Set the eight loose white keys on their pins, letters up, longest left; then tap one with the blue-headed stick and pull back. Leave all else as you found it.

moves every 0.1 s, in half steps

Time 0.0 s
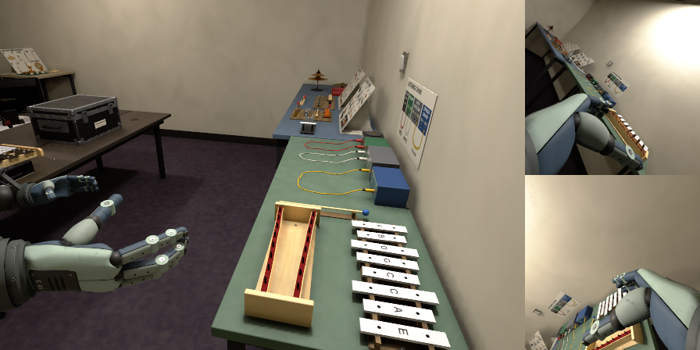C526 R467555328545492589588522457081t513490603i518589604m503590605r489590602e411551233 L388593420581484444444504417081t513510603i518411604m503411605r489410602e266600428

R498498498 L498498498
Rm500499500
Ri498500500m500484499r500491501
Ri496500500m500463488r500464495
Ri496500500m501453468r502446473
Ri497500500m502464463r502456456
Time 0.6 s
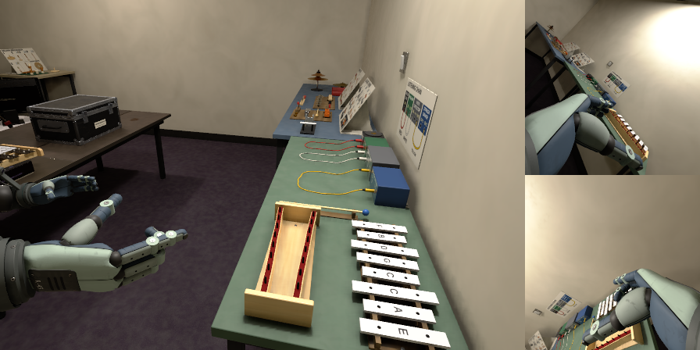C526 R467555328545492589588522457065t513490603i514589604m504545585r490543588e411551233 L388593420581484444444504417081t513510603i518411604m503411605r489410602e266600428

Rm501484473r502480460
Rm501496488
Rm500499494
Rm500500496r500500498
R498494498m500500497r500500499 L498494500
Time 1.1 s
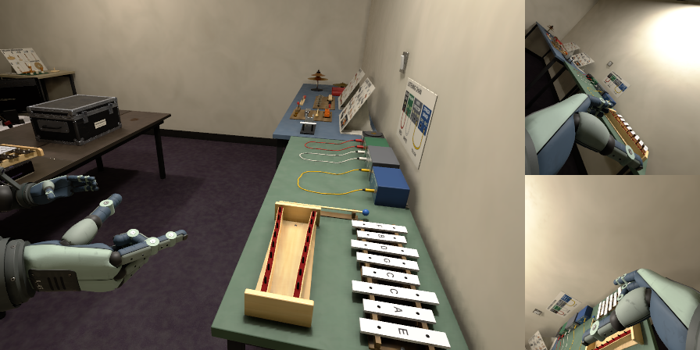C526 R467555328545492589588522457061t513489603i513589604m505537563r491534556e411551233 L388593420581484444444504417081t513510603i518411604m503411605r489410602e266600428

R498482498e500482500 L498482500e502482502
R498464500e500466502 L498464498e502466502
R498450500e500456502 L498452498e500458502
R498452498e500458502 L498454498e500460500
R498456498e500460500 L498456498e502460500
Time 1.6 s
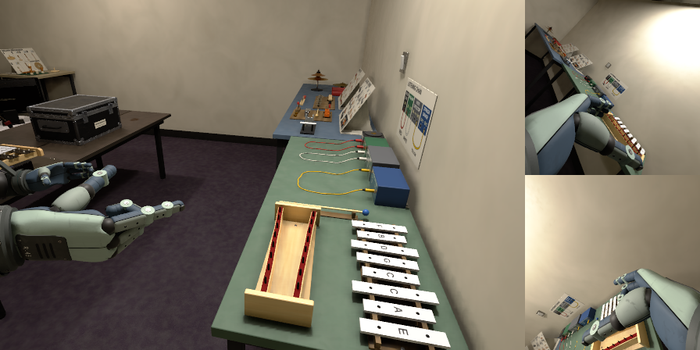C526 R466546328545492589588521457061t513489603i513589604m505537562r491534556e411542233 L388584420581484444444504417081t513510603i518411604m503411605r489410602e265592428

R498462498e500462500 L500460498e502460502
R498462498e500462500 L500462498e502460502
R498462498e500462500 L498462500e502462500
R498470498e502466498 L498470500e502464500
Re502482498 L498486498e502476500
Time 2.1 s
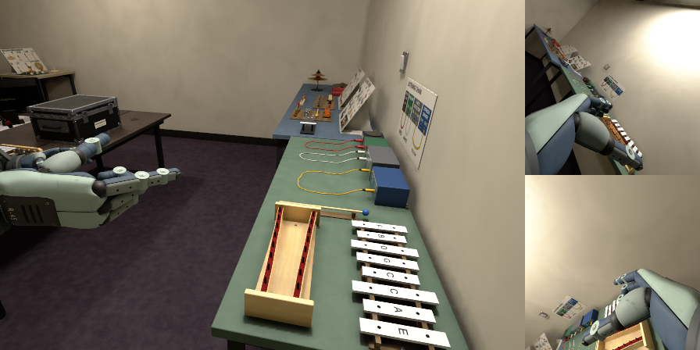C526 R466535328545492589588521457061t513489603i513589604m505537562r491534556e411532233 L388574420581484444444504417081t513510603i518411604m503411605r489410602e266581428

hold
hold
hold
hold
hold
B502502498
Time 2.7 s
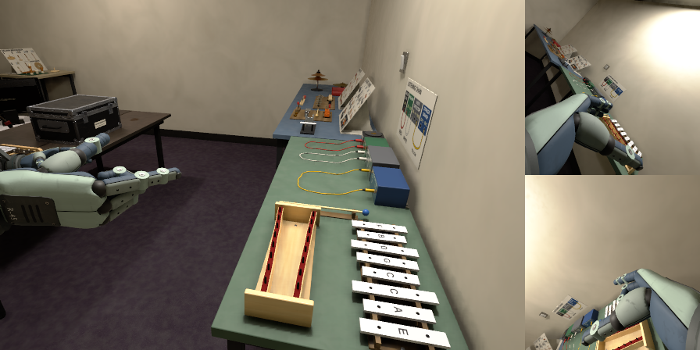C526 R466536328545492589588522457061t513489603i513589604m505537562r491534556e411532233 L388574420581484444444504417081t513510603i518411604m503411605r489410602e266580428

B506506495
B511511492
B516516488
B520520485
B524524481
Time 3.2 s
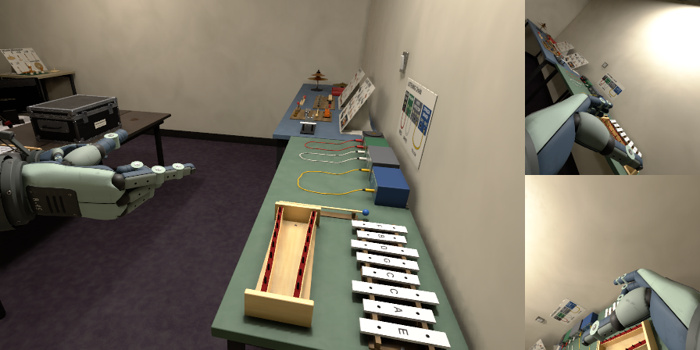C526 R470536332548492587586522454061t513489603i513589604m505537562r491534556e411532239 L395574426579484441441504419081t513510603i518411604m503411605r489410602e273580439

B529528478
B533532475
B536535473
B539538471
B542540468
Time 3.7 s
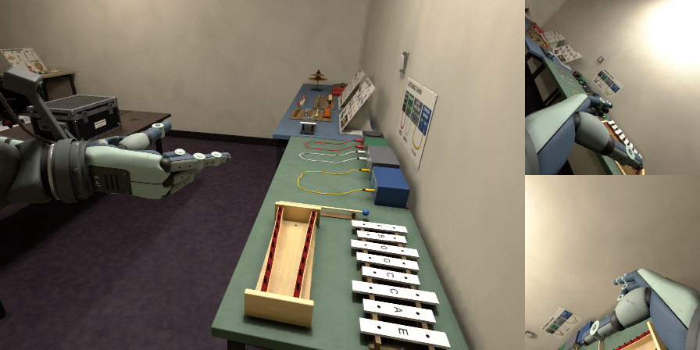C526 R480536342558492581581522445061t513489603i513589604m505537562r491534556e412532254 L416574445572484433433504426081t513510603i518411604m503411605r489410602e293580466

B545543466
B548545464
R500498500 B550547463
B551548462
B552549461
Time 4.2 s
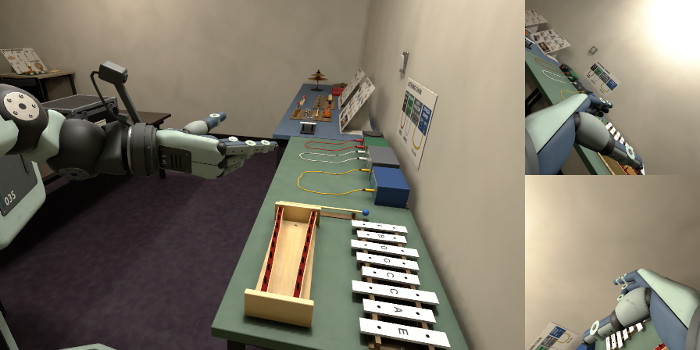C526 R496536354568492573572522434061t513489603i513589604m505537562r491534556e416531276 L447574464562484423423504436081t513510603i518411604m503411605r489410602e327580502

B553550460
B553551460
B553551460
B553550460
B552548461
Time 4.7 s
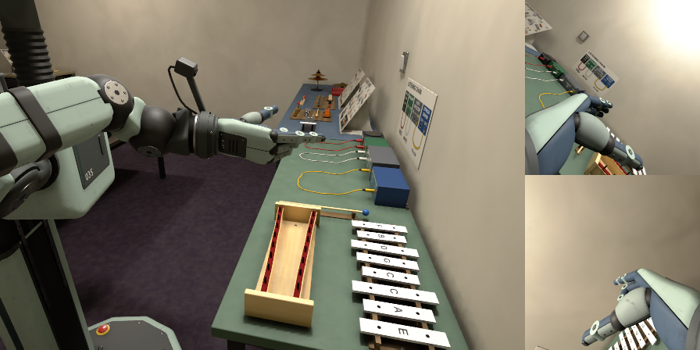C526 R514536364579492561561521424061t513489603i513589604m505537562r491534556e423531299 L482574480550484415414504449081t513510603i518411604m503411605r489410602e370580536

B550547463
B548546464
B546544465
B543541467
B540538470
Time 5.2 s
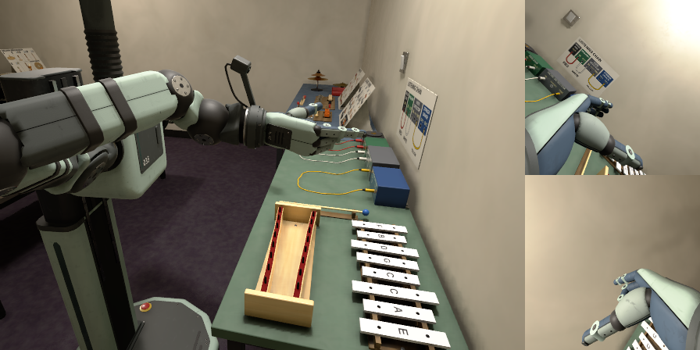C526 R530536370585492551552521417061t513489603i513589604m505537562r491534556e433531318 L512574489539484409409504460081t513510603i518411604m503411605r489410602e412580560

B537536472
B533532475
B529529478
B526525481
B522521483
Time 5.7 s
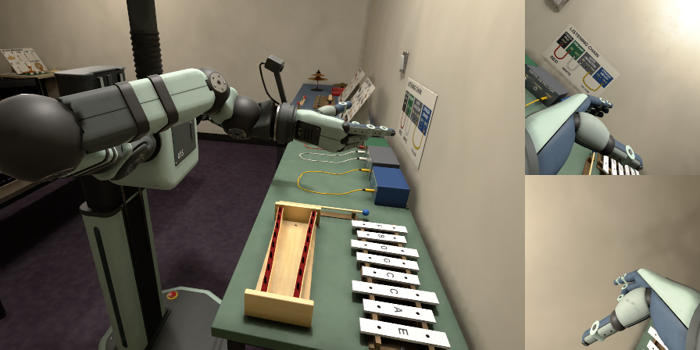C526 R543536373590492543544521413061t513489603i513589604m505537562r491534556e441531330 L537574494530484406405504469081t513510603i518411604m503411605r489410602e442580573

B517517487
B512512490
B508508494
hold
hold
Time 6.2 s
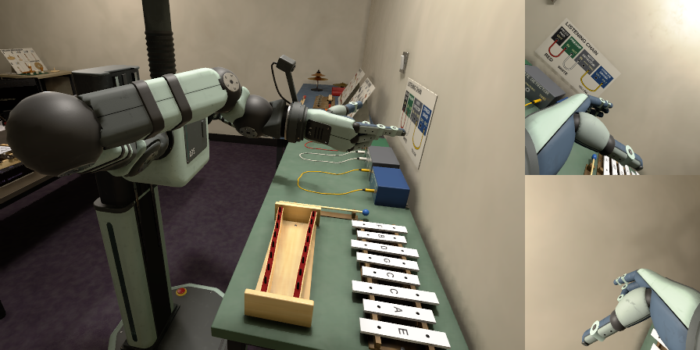C526 R547536374591492540541521411061t513489603i513589604m505537562r491534556e444532334 L544574494528484405404504471081t513510603i518411604m503411605r489410602e453580577

hold
hold
hold
hold
hold
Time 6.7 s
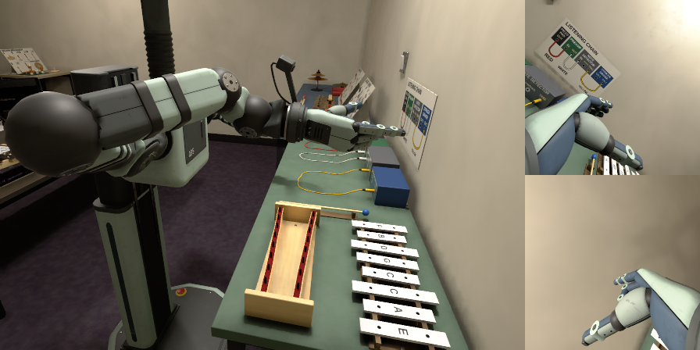C526 R547536373591492540541522412061t513489603i513589604m505537562r491534556e444531334 L544574494528484405404504471081t513510603i518411604m503411605r489410602e453580577

hold
R506510504494496506500t500501500i500499500 L498498502
R517524511489492513500t500505501i500496501 L498500504500498500500
R531544520479486521500t500508501i500493501 L499500510500496500500
R544560525470480528500t500510501i500491501 L499498514500496500500
